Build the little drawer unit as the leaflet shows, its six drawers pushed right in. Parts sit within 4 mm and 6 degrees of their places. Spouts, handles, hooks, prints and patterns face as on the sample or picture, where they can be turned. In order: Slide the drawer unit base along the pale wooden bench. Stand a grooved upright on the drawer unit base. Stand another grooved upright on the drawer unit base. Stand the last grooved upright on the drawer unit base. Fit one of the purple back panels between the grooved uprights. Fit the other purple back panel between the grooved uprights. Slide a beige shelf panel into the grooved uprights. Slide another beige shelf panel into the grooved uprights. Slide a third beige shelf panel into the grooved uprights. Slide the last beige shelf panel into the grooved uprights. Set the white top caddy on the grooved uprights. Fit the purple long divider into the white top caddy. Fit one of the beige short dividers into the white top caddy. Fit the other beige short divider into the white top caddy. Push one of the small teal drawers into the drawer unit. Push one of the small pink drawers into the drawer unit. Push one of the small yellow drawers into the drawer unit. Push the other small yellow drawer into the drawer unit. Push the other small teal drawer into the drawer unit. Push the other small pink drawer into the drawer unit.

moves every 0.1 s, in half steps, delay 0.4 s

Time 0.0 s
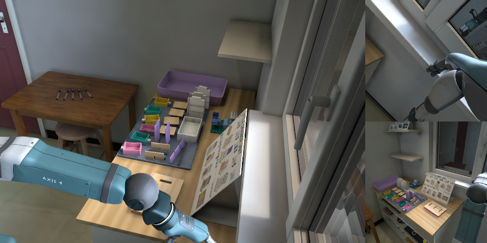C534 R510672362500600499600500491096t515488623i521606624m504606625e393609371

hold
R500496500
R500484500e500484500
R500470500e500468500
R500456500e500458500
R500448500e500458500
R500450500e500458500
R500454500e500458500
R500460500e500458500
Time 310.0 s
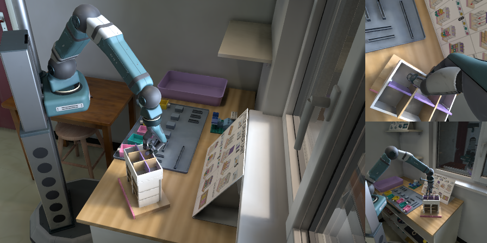C534 R471688471448583479582555517000t550550616i519555623m506541564e418580521

R500500500
R496500506
R497500508
R497500508500498500500
R498500505
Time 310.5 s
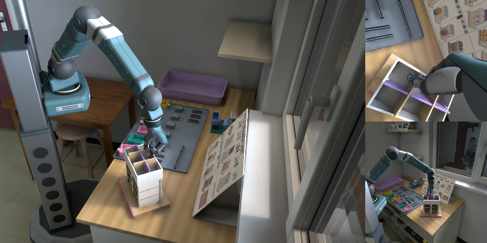C534 R472688470448583480582555516000t550550616i519555623m506541564e418581520

hold
hold
hold
R499500503
hold
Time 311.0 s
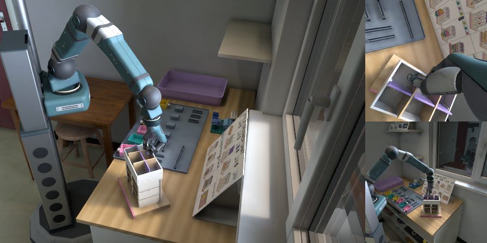C534 R471688471448583479582555517000t550550616i519555623m506541564e418580521

R499500503
hold
hold
R501490497
R502478495
R502462495
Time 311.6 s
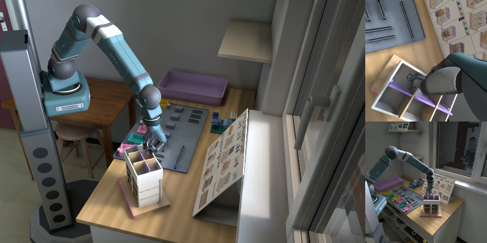C534 R471688472448583479582555517000t550550616i519555623m506541564e418580521

R500454504500498500500
R497470536500486500500
R496492573499474503500
R494514606499460503500
R494530626500450504500
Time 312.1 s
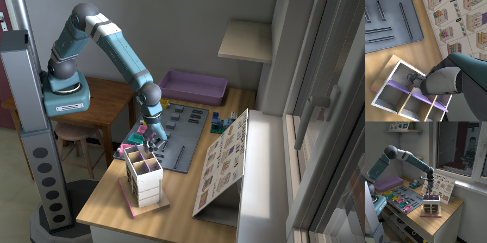C534 R471683471448583479582555517000t550550616i519555623m506541564e417579522

R492538633500444504500
R491542636500442504500
R489542636500442504500
R490542638500440504500
R489542636499438503500
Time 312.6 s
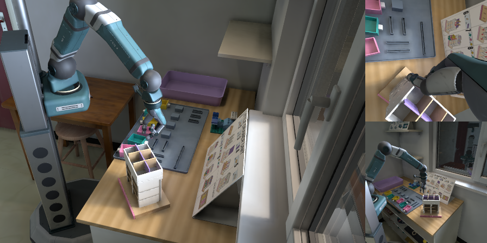C534 R470683491455582465573556538000t550550616i519555623m506541564e413572533

R489542636499436503500
R489542635499434503500
R489544635499432503500
R489544635499432503500
R489542635499432503500
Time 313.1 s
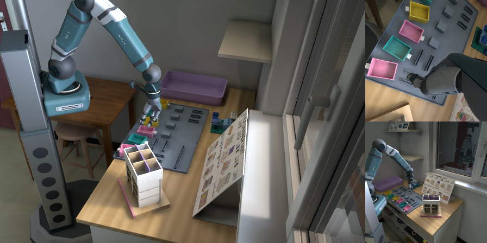C534 R468694526478581445540559570000t550550616i519555623m506541564e414569547

R488542633499432503500
R488542633499432503500
R490542632499432503500
R489544630498434501500
R491544629498436501500
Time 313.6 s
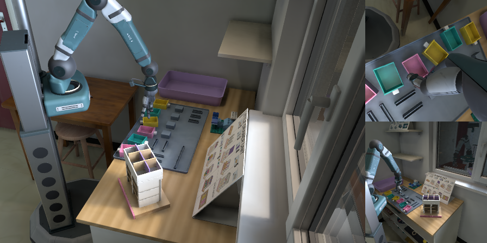C534 R467705561512580441491560579000t550550616i519555623m506541564e419571563

R492542627498440501500
R492540622498444501500
R493536609498450501500
R496526580500464500500
R498516548500478500500
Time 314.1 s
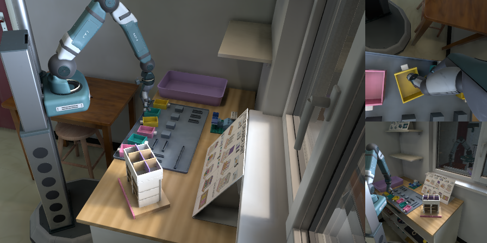C534 R465716596543580457446561558000t550550616i519555623m506541564e423579584

R498508522
hold
hold
hold
Rt503500499i502493498
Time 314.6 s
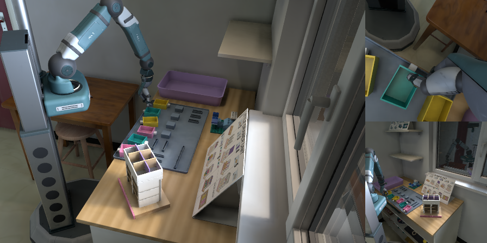C534 R463724620555580475427560533000t550550616i519555623m506541564e423588599

hold
Ri501494498
Rt502500499
hold
hold
hold
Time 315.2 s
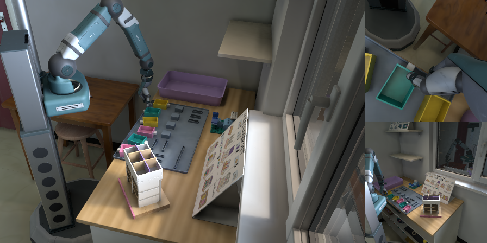C534 R463724621555580476427560532000t552550616i521549622m506541564e423588600

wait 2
R507512501
R512526502
R507532501
R502530499
R499518498
R500508500
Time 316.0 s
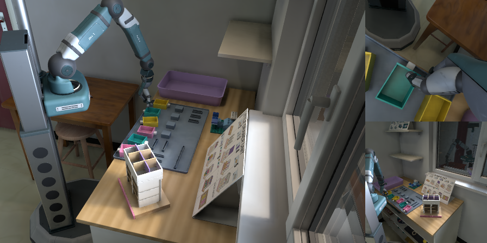C534 R464726622555580476427560532000t554550615i521547621m506541564e424589600

hold
hold
Rt489502503
hold
Rt488501502
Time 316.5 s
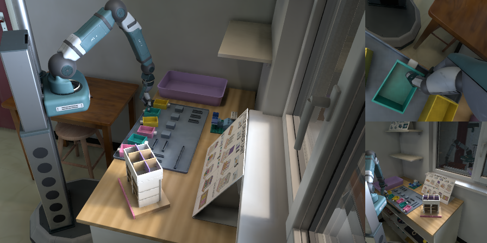C534 R465731622555580476427560532000t554550615i521547621m506541564e427594602

Rt488500502
Rt488500502
Rt489501501
Rt488501500
Rt489502499
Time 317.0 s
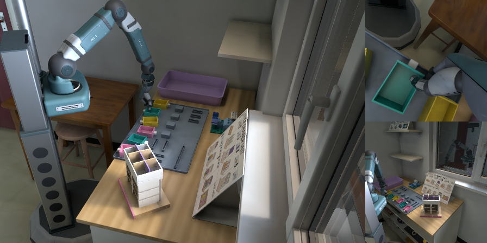C534 R465731622555580476427560532000t541551618i521547621m506541564e427594602

Rt489505497
Rt490507497i500498500
Rt490508497
hold
R500496500
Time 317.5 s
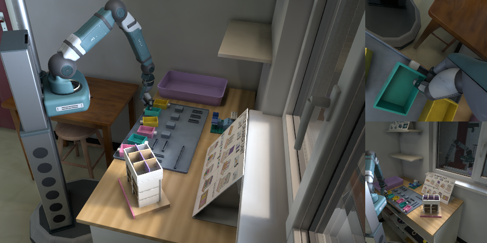C534 R465731622555580476427560532000t535550618i521548621m506541564e427594602

R500482500
R500464494500504500500
R495448472498526501500
R491442447499554503500
R488446425497576503500
R487456410497590503500
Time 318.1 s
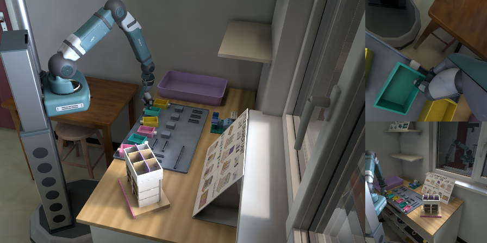C534 R465730622555580476427560532000t534551618i520548622m506541564e426593601

R487464406497598503500
R490466407496600502500
R490468409495598504500
R489470410495598504500
R489472411494598502500
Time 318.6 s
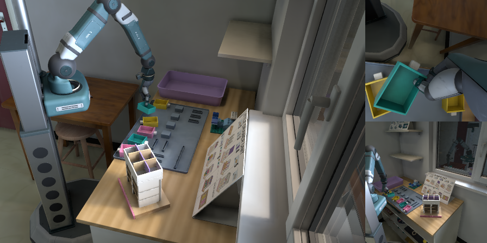C534 R461716606534580451452560564000t534551618i520548622m506541564e422581590

R489472411494598502500
R490472413494598502500
R490472413494598502500
R487472412495598504500
R487472412495598504500
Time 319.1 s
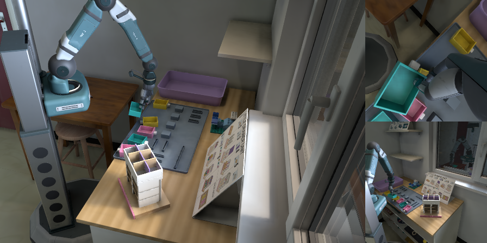C534 R456708580479578441519563576000t534551618i520548622m506541564e421574573

R487472412495598504500
R486474415495596504500
R485474416495596504500
R482474414493598505500
R482474414493598505500
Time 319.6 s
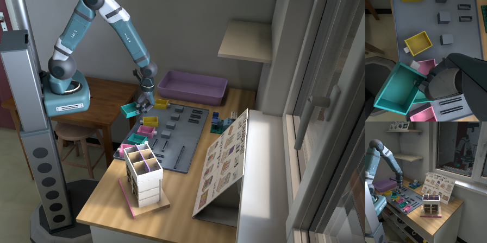C534 R452700557437574478569567529000t534551618i520548622m506541564e416569557

R480472415493596505500
R480472415494596507500
R477472414494598507500
R477472414494596507500
R476470417495596509500
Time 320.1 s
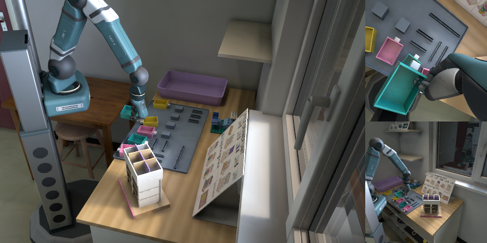C534 R447693535440572534561569462000t534551618i520548622m506541564e407566545

R477470414496598510500
R477470414494598511500
R477468412494596511500
R477468412494596511500
R479472411495594513500
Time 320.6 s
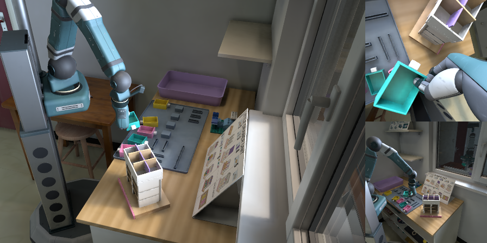C534 R441686513483572567503568427000t534551618i520548622m506541564e398564538

R480478415495590513500
R486488430496572510500
R491504447497554508500
R496546465499536507500
R498588475500526504500
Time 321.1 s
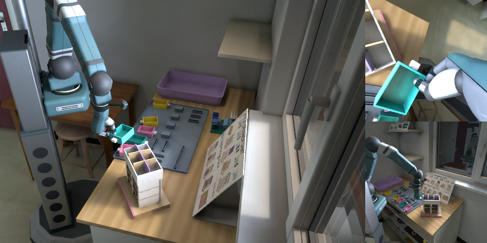C534 R436678488534577554437561453000t534551618i520548622m506541564e392564532

R499618483499518503500
R497632488498514501500
R498636490498510501500
R499632492498510501500
R502608495498508501500
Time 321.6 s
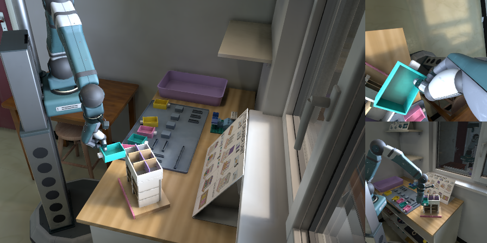C534 R433686473548581533417555486000t534551618i520548622m506541564e395569521

R507578501
R518542508497498499500
R526516511497494499500
R521502509500494500500
hold
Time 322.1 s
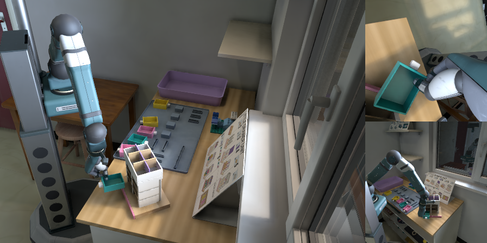C534 R432719470550582528415553495000t534551618i520548622m506541564e405586503

hold
hold
hold
R505496502497502499500
R510494502
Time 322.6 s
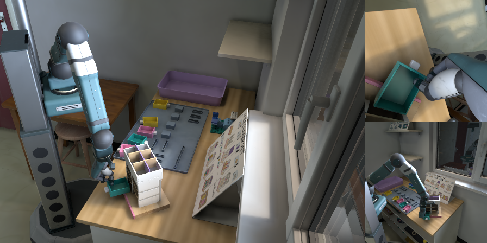C534 R437725472549582529416553492000t534551618i520548622m506541564e410590501

R510496502498502501500
hold
hold
R497500499
hold
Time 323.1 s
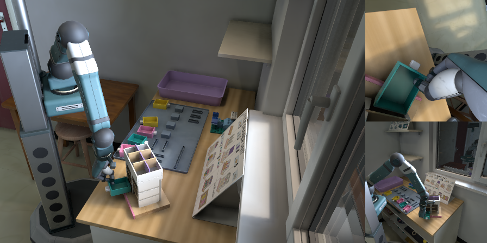C534 R438724472550583527416553492000t534551618i520548622m506541564e410590502

hold
R503500501
R507500501500498500500
R510500502
R510500504
hold
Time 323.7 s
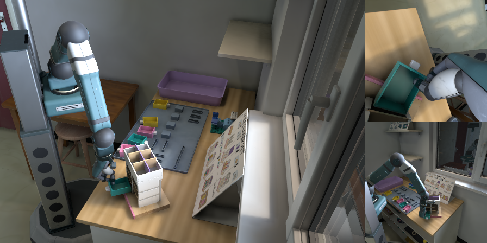C534 R438724472550583527416553493000t534551618i520548622m506541564e410590502

hold
hold
R505500502t494504499i500499500
R511500506498500501500
R517502510
